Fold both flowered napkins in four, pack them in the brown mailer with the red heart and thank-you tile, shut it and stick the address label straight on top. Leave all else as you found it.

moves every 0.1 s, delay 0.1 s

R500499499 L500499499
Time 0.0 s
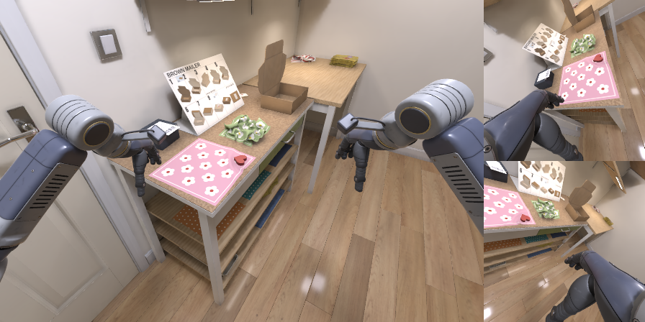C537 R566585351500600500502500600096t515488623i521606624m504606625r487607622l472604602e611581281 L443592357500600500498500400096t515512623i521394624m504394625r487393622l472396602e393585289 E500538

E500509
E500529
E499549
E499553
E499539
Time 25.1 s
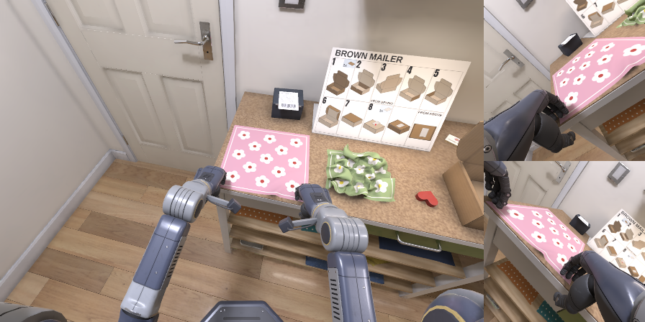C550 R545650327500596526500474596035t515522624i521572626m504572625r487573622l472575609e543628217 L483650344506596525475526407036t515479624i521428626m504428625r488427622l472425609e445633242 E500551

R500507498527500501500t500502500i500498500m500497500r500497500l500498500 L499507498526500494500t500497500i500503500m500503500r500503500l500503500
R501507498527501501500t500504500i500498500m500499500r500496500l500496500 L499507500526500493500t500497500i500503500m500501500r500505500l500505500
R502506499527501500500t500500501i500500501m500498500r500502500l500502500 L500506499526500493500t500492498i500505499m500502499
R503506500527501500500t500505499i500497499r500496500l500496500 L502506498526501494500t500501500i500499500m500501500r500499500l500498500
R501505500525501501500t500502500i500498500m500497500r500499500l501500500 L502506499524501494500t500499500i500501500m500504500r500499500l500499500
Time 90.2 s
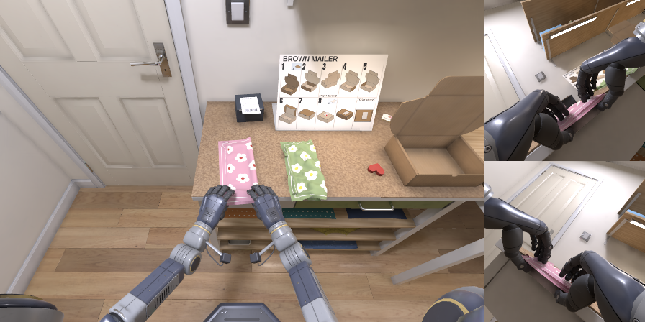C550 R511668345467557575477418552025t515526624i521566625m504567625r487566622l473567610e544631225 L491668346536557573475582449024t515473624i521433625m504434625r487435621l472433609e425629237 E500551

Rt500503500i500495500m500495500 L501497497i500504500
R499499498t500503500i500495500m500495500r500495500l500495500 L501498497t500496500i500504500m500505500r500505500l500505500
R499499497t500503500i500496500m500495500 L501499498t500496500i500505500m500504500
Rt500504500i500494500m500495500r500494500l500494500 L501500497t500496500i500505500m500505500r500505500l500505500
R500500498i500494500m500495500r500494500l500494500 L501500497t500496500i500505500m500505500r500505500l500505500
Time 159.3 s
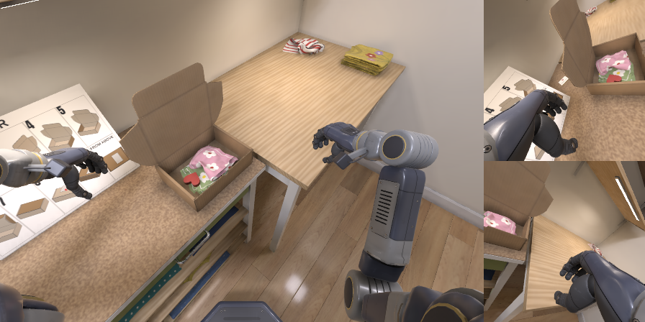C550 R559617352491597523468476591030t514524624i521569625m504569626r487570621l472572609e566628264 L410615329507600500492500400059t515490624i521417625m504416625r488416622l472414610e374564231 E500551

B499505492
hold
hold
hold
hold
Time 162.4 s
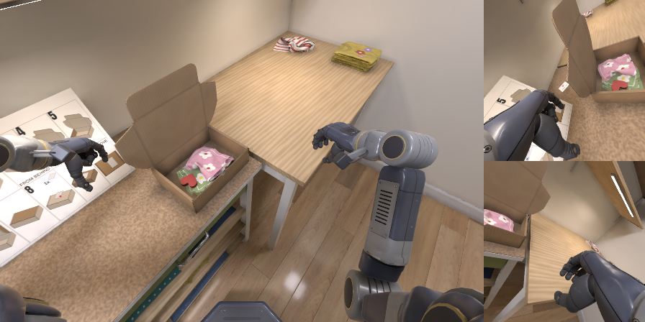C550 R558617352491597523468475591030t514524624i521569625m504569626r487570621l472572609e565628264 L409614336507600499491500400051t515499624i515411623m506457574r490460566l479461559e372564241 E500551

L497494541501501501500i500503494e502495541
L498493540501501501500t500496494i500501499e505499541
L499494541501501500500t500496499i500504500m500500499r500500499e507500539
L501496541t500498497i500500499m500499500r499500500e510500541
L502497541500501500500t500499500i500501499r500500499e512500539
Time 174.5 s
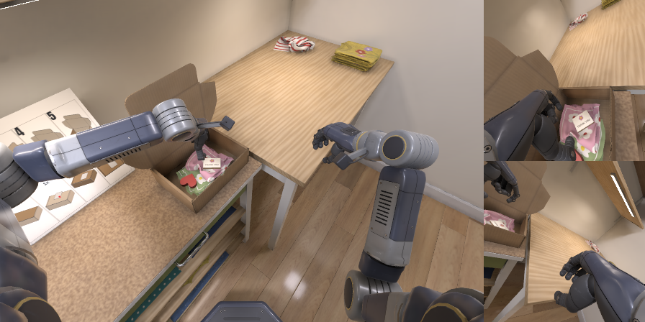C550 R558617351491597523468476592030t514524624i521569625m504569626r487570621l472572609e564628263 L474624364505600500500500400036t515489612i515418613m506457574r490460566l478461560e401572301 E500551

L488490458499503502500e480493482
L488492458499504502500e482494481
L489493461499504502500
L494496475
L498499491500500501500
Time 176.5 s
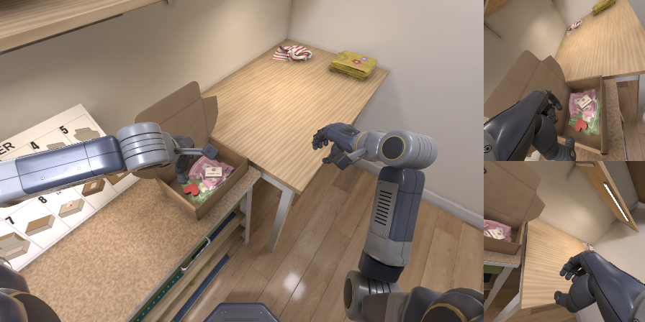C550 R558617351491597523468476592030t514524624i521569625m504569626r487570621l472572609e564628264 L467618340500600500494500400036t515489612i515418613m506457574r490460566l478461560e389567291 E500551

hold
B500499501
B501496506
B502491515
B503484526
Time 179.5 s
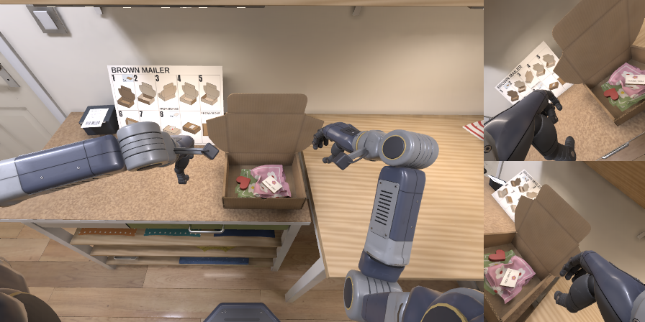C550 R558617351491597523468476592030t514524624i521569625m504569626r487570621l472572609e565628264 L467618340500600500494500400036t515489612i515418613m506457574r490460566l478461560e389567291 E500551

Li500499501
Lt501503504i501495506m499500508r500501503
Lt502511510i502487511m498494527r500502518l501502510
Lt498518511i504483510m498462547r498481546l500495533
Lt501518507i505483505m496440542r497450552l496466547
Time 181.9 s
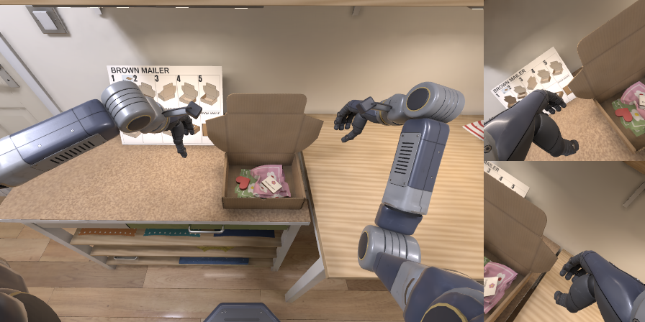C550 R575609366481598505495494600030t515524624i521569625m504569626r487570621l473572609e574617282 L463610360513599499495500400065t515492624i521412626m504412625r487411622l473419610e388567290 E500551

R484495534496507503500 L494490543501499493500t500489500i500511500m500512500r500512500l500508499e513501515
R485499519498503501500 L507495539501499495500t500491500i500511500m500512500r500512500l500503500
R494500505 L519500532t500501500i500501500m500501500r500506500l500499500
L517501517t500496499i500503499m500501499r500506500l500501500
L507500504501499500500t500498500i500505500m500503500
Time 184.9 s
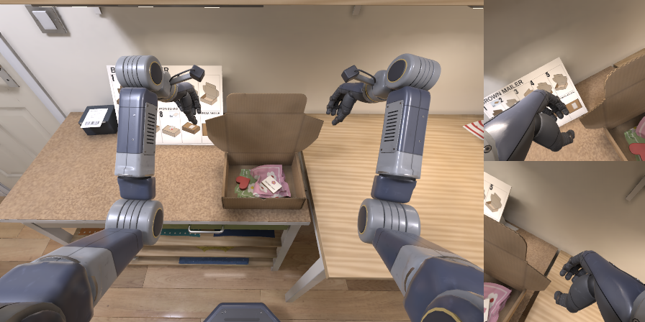C551 R571607378478597501503500600030t515524624i521569625m504569626r487570621l473572609e574607293 L468607382522598499497500400030t515476624i521430625m504430625r487430622l473428609e446609298 E500551

R470510500t501506499i500498499m500498499r500495500l500495500 L530510500t501494499i500503499m500502499r500505500l500505500
R469511500t500504500i500497500m500496500r500497500l500497500 L531511500t500497500i500503500m500504500r500504500l500503500
R475508499t500504500i500496500m500495500r500495500l500495500 L525508499t500496500i500504500m500505500r500506500l500505500
R483505499t500502500r500496500l500495500 L516505499t500497500m500504500l500505500
R490502499t500503500i500496500m500495500r500495500l500495500 L509502499i500504500m500505500r500506500
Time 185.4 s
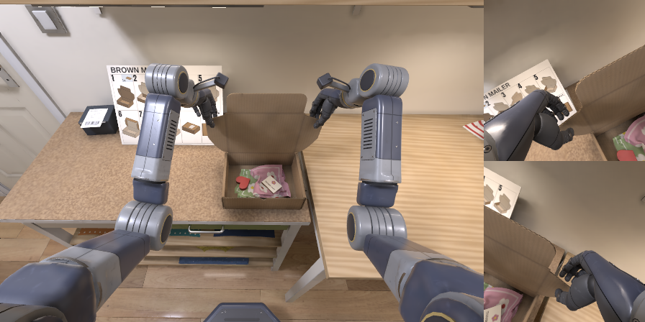C551 R558612379478597501503500600022t515529624i521566625m504565625r487565621l472567609e568610292 L481612382522598499497500400022t515472624i521434625m504434625r487436622l473433609e450610297 E500551

Rt500503500i500496500m500495500r500495500l500494500 Lt500497500i500504500m500505500r500506500l500505500
Rt500503500i500496500m500495500r500495500l500494500 Lt500497500i500504500m500505500r500506500l500505500
Rt500503500i500496500m500495500r500495500l500494500 Lt500497500i500504500m500505500r500506500
Rt500503500i500496500m500495500r500495500l500494500 Lt500497500i500504500m500505500r500506500l500505500
Rt500504500i500496500m500495500r500495500l500494500 Lt499496500i500504500m499505500r500505500l500505500
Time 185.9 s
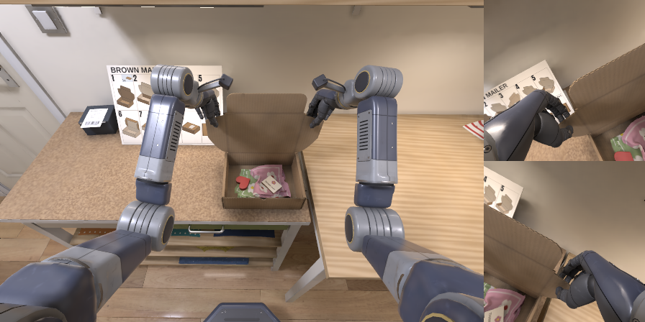C551 R556613379478597501503500600011t515533624i521560625m504558626r487557621l472558610e567611292 L482612382522598499497500400012t516467624i521440625m505442625r487445622l472440609e451610297 E500551

Rt500504500i500496500m500495500r500495500 Li500505500m499505500l500505500
Rt500504500i500495500m500495500r500496500 L500500498t500496500i500505500m500505500l500504500
Rt500504500i500495500 Lt500498500i500505500m500504500
Rt500499500i500495500m500499499 Lt500501500i500505500
Rt500504499i500499500m500498499l500497500 Lt501494498i500502499m500502499r501503499l500503500
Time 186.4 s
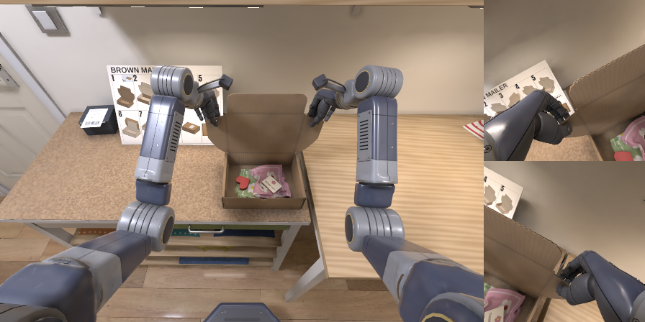C550 R556613379478597501503500600001t515537625i521554625m504552626r487552622l472553609e567611292 L482613382522598500497500400002t515464624i521447626m504448626r487448622l472447609e451611297 E500551

Rt501512496i499496498m500496498r501498499 Lt502486495i499505497m501503498
Rt502520493i499493496m500495498r501497499 Lt502479492i499507496m501504497r501504498
Rt502519492i499492496m500494497 Lt502481493
Rt502519493i500491496m501493497l501499500 Li500508496m500506497l500501500
Rt501518493
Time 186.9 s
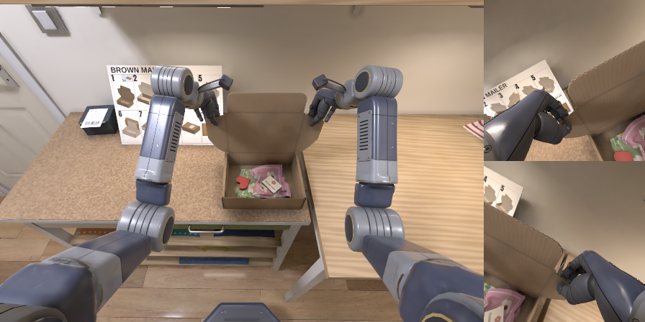C551 R556613379478597501503500600000t516539624i520553625m503552626r488551622l472550610e567611292 L483613382522598499497500400000t515461624i521448625m504448625r488450622l472449609e451611297 E500551

R499499498500502500500r500497499 L499499499500499500500r500503499
R499499496500509500500 L500499497500492500500
R499499494500516500500 L500499494500485500500
R499499493500519500500 L501499492500481500500
R498499493500520500500 L501499493500480500500
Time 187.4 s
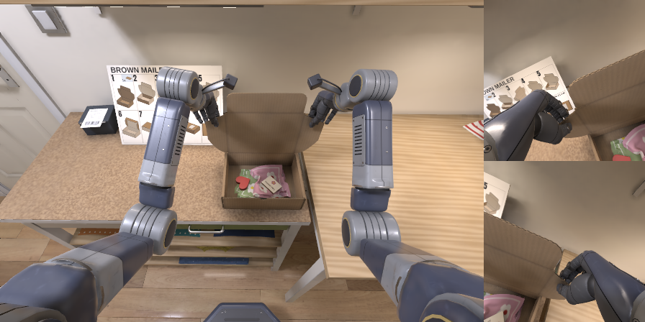C551 R556613378478597504519500598000t516539624i522552625m505552626r487551622l473549610e566612290 L482613380522598503512500401000t515461624i522448624m504448625r487449622l472450609e453612296 E500551

R497499493500520501500r501495498 L501499494500481499500
R497499494499519501500 L502499494499481499500i499507498r501506497
R497500495495519502500 L502499494495480498500
R497499496492520505500 L502499495492480496500
R496499496491520507500 L502500496491480494500
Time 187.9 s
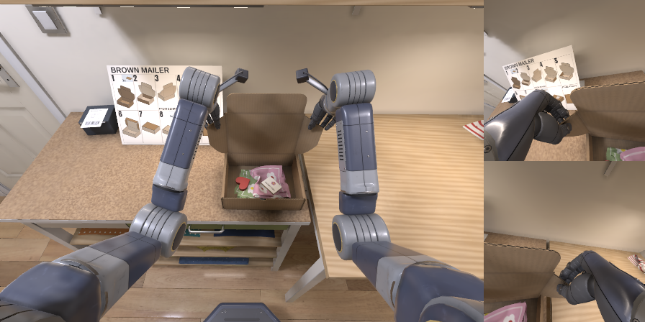C550 R555613375478597508553505584000t515539624i522551624m505552626r487551622l473549610e561614290 L483613378522597506548495412000t515462624i521449624m504448625r487449622l472450609e458611295 E500551

R496500496491519507500 L503500496490481493500
R496500495491519508500 L503500496491481492500
R496500495491519509500t502519492i499493497 L503500496492480491500
R496500496492519509500 L503500495492480491500
R496500496493520509500 L503500495493481491500
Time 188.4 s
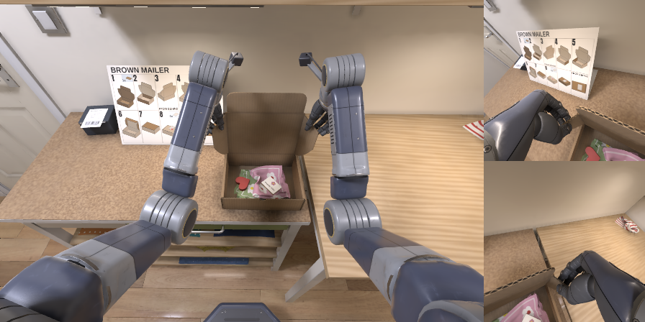C550 R554613373467594503576524561000t515538624i522552624m505551626r487550622l473549610e557609296 L485613376533594501572476435000t515462624i521449624m504448625r487449622l472450609e464605299 E500551

R495499496494520510500 L503500496494481490500i499506497r501504499
R495499496495519511500 L503500496494481490500
R495500496495519511500 L503500496495481489500
R495500496496519511500 L503500496496480489500
R496499497498519512500t502522492i499495498r501498499e481496502 L504500496497480488500
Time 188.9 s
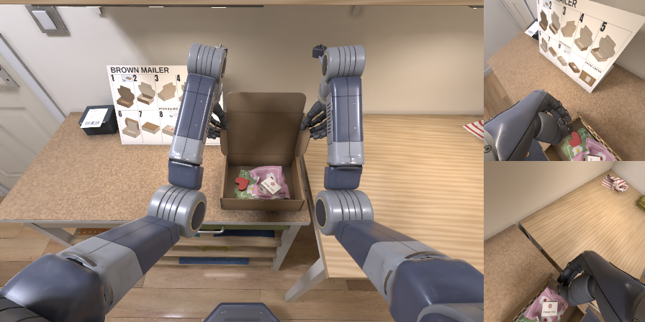C551 R551613372451586510586546523001t516536625i521551624m505552626r487550622l473549610e552605299 L487613374550586507584454471001t515464624i521449624m504448625r487451622l472450609e469601300 E500551

R495500495499519512500e469498498 L504501495499481488500t501478492i499505499
R494503487506517509500e473511486 L503503488506484491500
R495506479513514505500 L503505479513486495500
R496509473517512503500i500496498r500499499 L503509473517488497500t502475491i500504498m501506498r501502499
R496512472520510504500 L503512472520490497500
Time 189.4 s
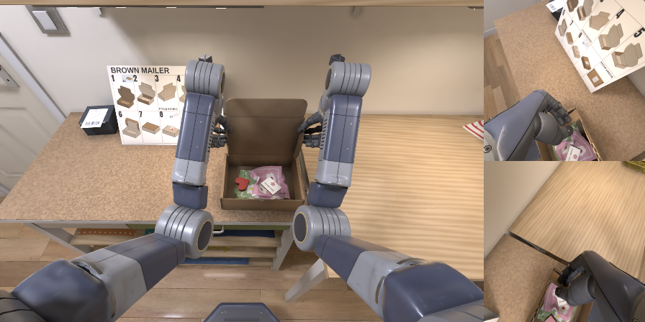C551 R549614368446578532583556503005t515532626i521551624m505553626r488550621l473549610e541611293 L489614370556578528582444491005t515468625i520449625m504447625r487450622l472450609e472608293 E500551

R497516472522507504500 L502515472522493496500
R497519473523504503500 L501518473523496496500
R498522475522502503500t503527490i499497499m500492497r500499500 L501520475522498497500
R498523477521500503500 L501522477521499497500
R499524479520499502500 L501522479520501497500
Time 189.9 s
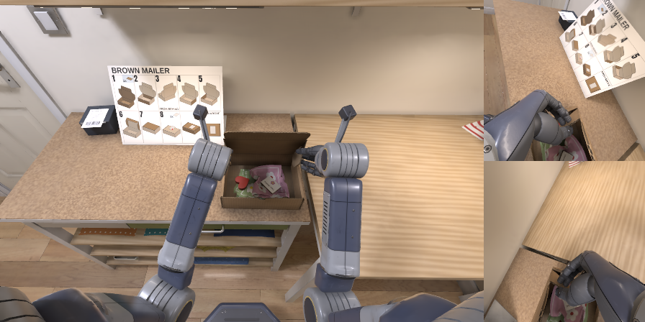C550 R548621355451557566583554515005t514532625i521551624m505553626r488550621l473549610e544631259 L490622357553557563582447479005t515467625i521449624m505447625r488450622l472450609e462629265 E500551

R499524481518498502500 L501522481518502498500i500503499
R499525483516495499500t505526490 L500523483515505501500
R500525485514491495500 L498523485513508505500
R500524487511490492500 L498522488511510508500t505475491m500508497
R500521490508491491500t505519494i500497499m500492497 L499519491509509509500t504481493i499502499m500506497r500503498
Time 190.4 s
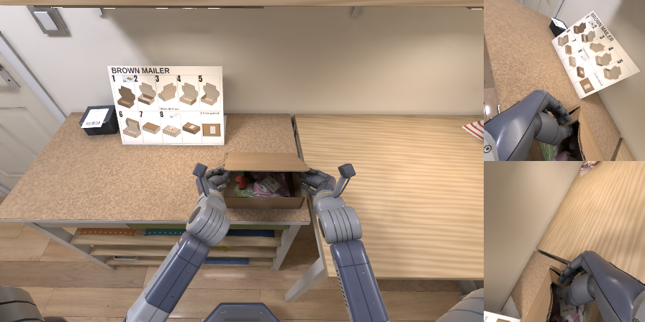C550 R548633346449536578584541536005t514534625i520552624m505555626r487551622l473549610e559630223 L489634348556537574581459459005t513467625i521449624m505446626r488449622l472450609e443633239 E500551

R499514494504493495500t502506499i500499500m500497499r500499500 L500512495505506505500t501494499i500501500m500502499r500501500
R498507497501496499500t500499500i500501500m500500499r500501500l500501500 Lt500501500i500500499m500500499r500499500l500499500
Rt500497500i500501500m500502499r500503500l500503500 Lt500503500i500499499m500499499r500497500l500497500
R498501499t500497500i500503500m500503500r500504500l500504500 Lt500504500i500498500m500497500r500496500l500496500
Rt500496500i500504500m500505500r500505500l500505500 Lt500504500i500497500m500496500r500495500l500495500
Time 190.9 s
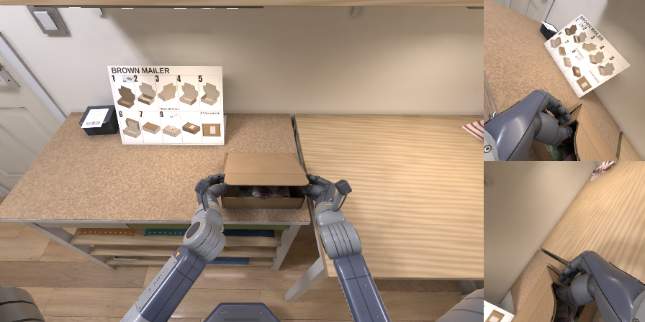C550 R548639344446535577584530545009t514531625i521554625m504556626r487553622l473551609e562628216 L489639346559535573581470449009t513468625i521446624m505444626r488447622l472449609e437631233 E500551

Rt501494500i500510500m500510500r500513500l500515500 Lt501505500i500489501m500490500r500487500l500485500
Rt501497499i500511500m500510499r500512499l500512500 Lt502502500i500488501m500492500l500489500
Rt501499499i500510500m500506499r500511499l500508500 Lt502501499i499489500r500496499l500491500
Rt501501499i500503500m500501499r500503500l500505500 Lt501499499i500497500r500497499l500494500
Ri500499501m500499500 Li500501500m499500500l500496500
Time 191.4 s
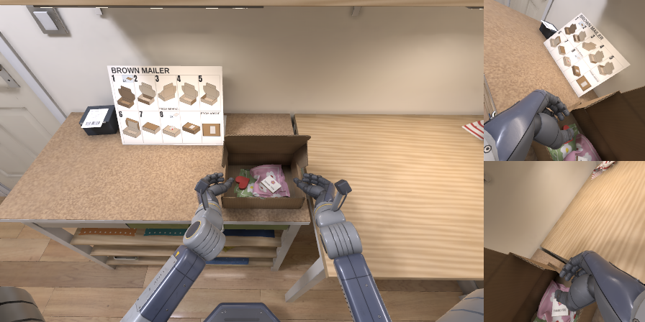C550 R547639344445535576583531546025t515527624i521567625m504567625r487568621l473564610e562628216 L489639346560535572580470449024t515472625i521432625m505434626r488436622l472435609e437631233 E500551

Rt500501500m500498500r500498500 Li500503500r500498500l500498500
hold
hold
R500499498t500498500i500502499m500502500r500502500l500502500 L500499498t500502500i500498500m500498499r500498500l500498500
R500498492r500502500 L500497492
R501495485t500496500i500504500m500504500r500503500l500504500 L498495485t500504500i500496500m500496499r500496500l500496500
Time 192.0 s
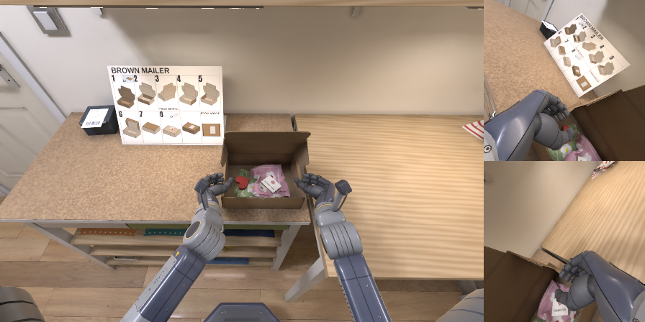C550 R548639343445535576583531546024t515527624i521566625m504566625r487567621l473568610e562628216 L489639345560535572580469449024t515473624i521434625m504434625r487433621l473431609e437631232 E500551

R506491476r500502500 L492492476m500497500
R510490472 L488490472
R507493481 L491493482
L497498494
R501500501
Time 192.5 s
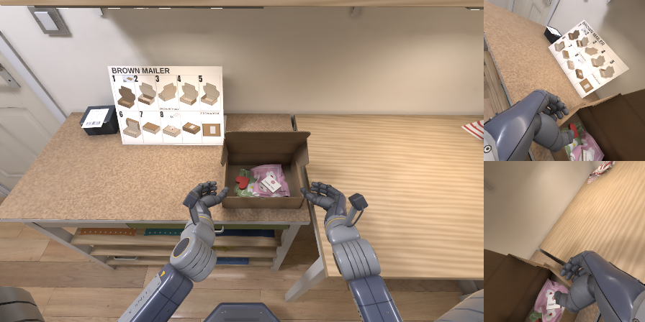C550 R550635333445535576584530546030t515524624i521569626m504569625r487569621l473572610e565622206 L485635336560535572580470449030t515476624i521431625m504430625r487430621l473428609e430629226 E500551

hold
hold
hold
hold
L499500499
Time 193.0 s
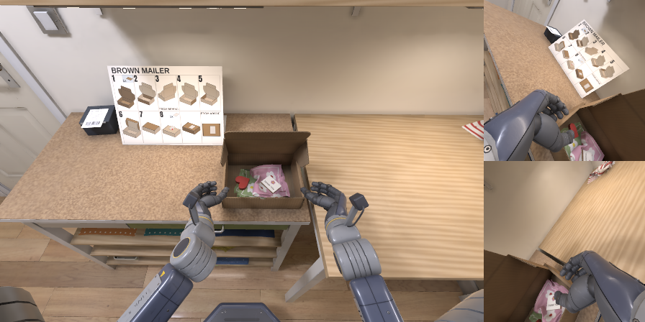C550 R551635333445535576583531546030t515524624i521569626m504569625r487569621l473572610e565622205 L485635335560535572580469449030t515476624i521430625m504430625r487430621l473428609e430629225 E500551

R500500499
L499500499
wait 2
R496485490501496489500e508496495 L490494504499507510500t500505500i500495500m500495500r500495500l500495500
R490471483502492479500e513492492 L480488509498515519500t500513500i500487500m500487500r500487500l500487500
R485465484502490475500 L476484511498517521500t500521500i500479500m500481500r500481500l500483500
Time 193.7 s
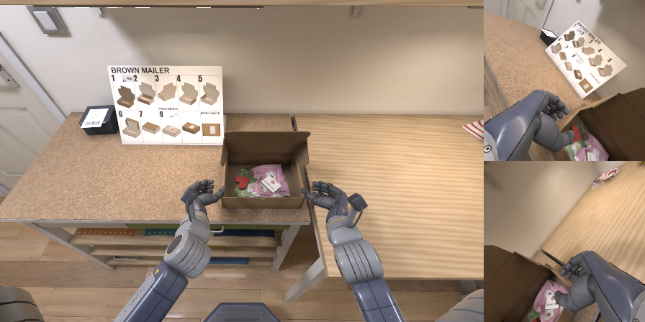C550 R550633332446538575584525548030t515524624i521570626m504569625r487570621l473572610e567621204 L483635336560539570580474446032t515477624i521430625m504429625r487429621l473427609e430628225 E500551

R483464490503490475500 L476485511498517522500i500483500m500483500r500484500l500486499
R480465498503490476500 L477486513497517522500r500489500
R478467505502491476500 L479486514497517522500t501504500l500496499
R478469510502491475500 L481487516498517523500r500498500
R477470513503490475500 L483489519497517523500
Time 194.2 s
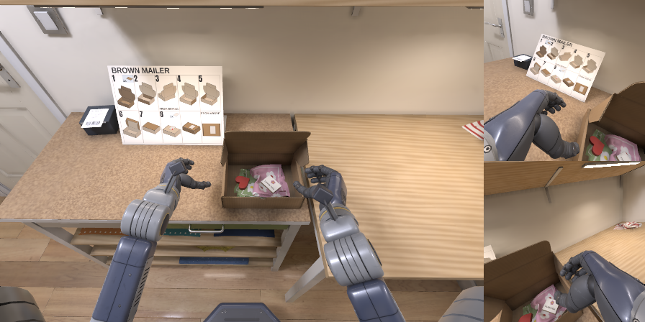C550 R539613329458561567574480564030t515524624i521570626m504569625r487570621l473572610e570624211 L469627344556569546560503420074t515498624i521409625m504409625r487408622l473408608e437631230 E500551

R477470515503490476500 L485491521497517522500
R477471516503490476500 L487492523498518522500
R476472516502490475500 L490493525498517523500
R475472515502490475500 L492494525497517523500
R474473516503490475500 L494495525497517523500
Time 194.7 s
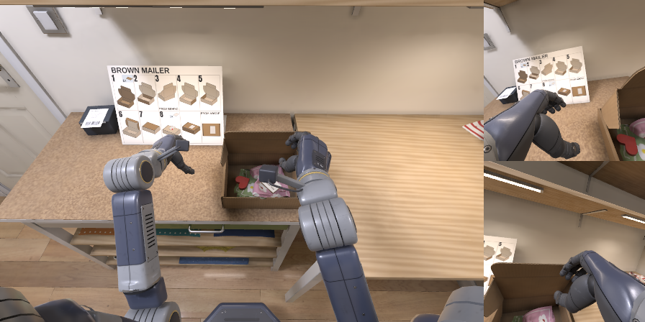C550 R529599337476574563548452574030t515524624i521570626m504569625r487570621l473572610e554633237 L462624355537588529530517406075t515498624i521409625m504408625r487408622l472406608e457632254 E500551

R473477517503490475500 L495496526498517522500
R472485519503491475500 L495496526498517522500
R472494520503491477500 L497497526499517521500
R482508517502494486500 L508503527501520515500
R495519514 L520511529503524507500
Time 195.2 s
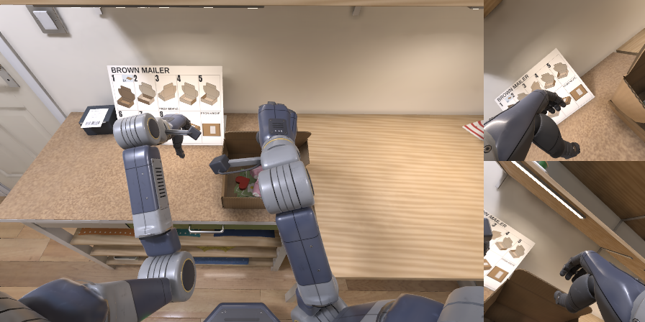C550 R514590349502577564504436577030t515524624i521570626m504569625r487570621l473572610e538630256 L459623371503598517486518403075t515498624i521409625m504408625r487408622l472406608e463624275 E500551

R501524512 L525514530504526503500
R502523511t500504500i500495500m500496500r500496500l500496500 L527514529505526503500e500488519
R501514506t500505500i500494500m500495500r500495500 L530515525505526503500
Ri500494500m500495500r500495500l500495500 L533516519504526503500
R500500499t500504500i500494500m500495500r500495500l500495500 L536516511504526502500
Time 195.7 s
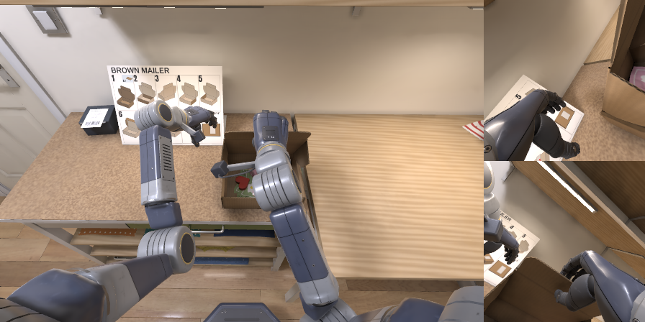C550 R514601354502577564503436577023t515528624i521565626m504566625r487566621l473568610e542631252 L474631386505598522440520422075t515498624i521409625m504408625r487408622l472406608e462618286 E500551

Rt500504500i500494500m500495500r500495500l500495500 L538516505504526502500
Ri500494500m500495500r500495500l500494500 L539517501504526503500
Rt500504500i500494500m500495500r500495500l500494500 L539517499504525503500
Rt500504500i500494500m500495500r500495500l500494500 L538519497504525502500
Rt500504500i500493500m500495500r500495500l500494500 L535523495504526503500
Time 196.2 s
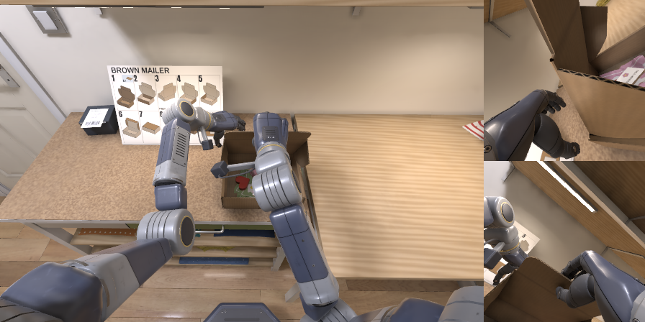C550 R514601354502577564503436577011t515532624i521557626m504559625r487559622l473561610e542632252 L493640388511597524412520457075t515498624i521409625m504408625r487408622l472406608e462612293 E500551

Rt500504500m500495500r500495500l500494500 L526529493504526503500
Rt500504500m500495500r500495500 L518532492504524502500
Rt500501500i500497499m500498500r500496500l500497499 L509521494503515501500
Rt501511496i499491497m500498498r500494500
Rt502523490i499486494m500496496r501497499l501498499
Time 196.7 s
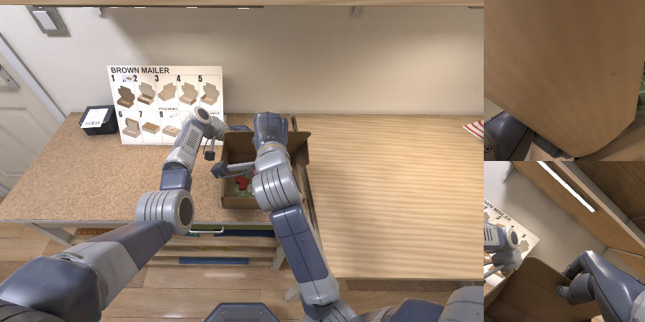C550 R514601354502577564503436577001t515535625i521551626m504552626r487552622l472553609e542632252 L506654385517595525402517500075t515498624i521409625m504408625r487408622l472406608e462604301 E500551

Rt504531485i498483492m500494496r501495498
Rr501494497
Ri497483492r501495498
R500499498502500500500
R501501496509500500500
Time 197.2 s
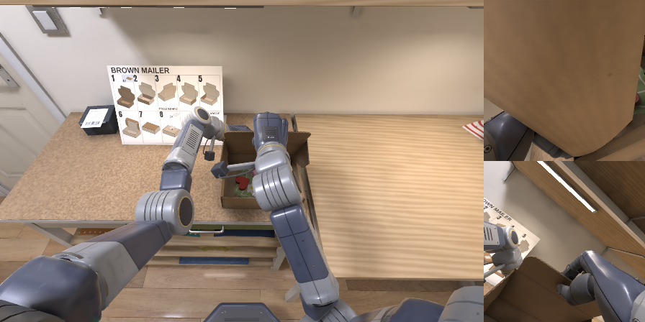C550 R514601354502577564503436577000t515538624i521550625m504551624r487551622l472553609e542632252 L506654385517595525402517500075t515498624i521409625m504408625r487408622l472406608e462604301 E500551

R501504493517501500500r501494497
R501506491520501500500 Lt499500500
R501507492521500500500
R501509492521500500500
R500511491521501500500
